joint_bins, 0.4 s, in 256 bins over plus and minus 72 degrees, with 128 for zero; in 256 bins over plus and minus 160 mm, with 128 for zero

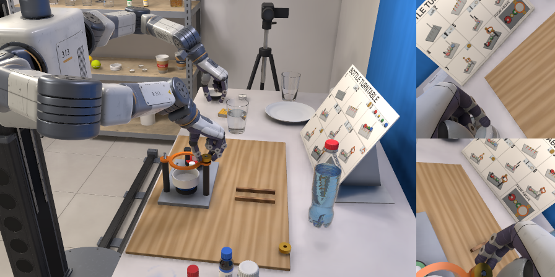R joints 101 42 -113 120 59 -48 61, 493 -69 143, -4 4 -100, 84 54 -1, 19, tips 16 30 124, 24 63 125, 6 65 125, -10 43 56, -22 42 51. L joints 58 81 -63 129 57 -61 46, 470 308 152, 0 0 -100, -99 14 0, 14, tips 15 -26 124, 15 -68 126, 6 -43 74, -9 -40 66, -21 -39 59. Torso joints 646. Camera 632 -1004 689, -13 88 -46, 99 14 0

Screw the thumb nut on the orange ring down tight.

119 106 140 127 122 63 212 12 128 128 128 128 128 128 128 128 128 128 128 128 128 128 128 128 128 128 128 129 127 128 38 128 128 128 128 128 128 128 128 128 128 128 128 128 128 128 126
